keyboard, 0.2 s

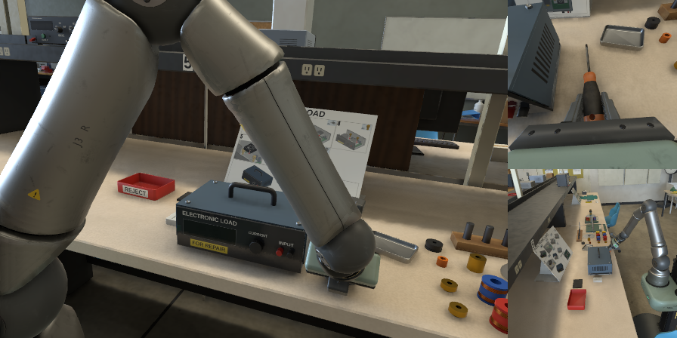R 184 373 539, 24 69 68, 94 0 -33, 33. Base. Camera 388, 2 30 95, 100 -6 0

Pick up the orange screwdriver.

> x10
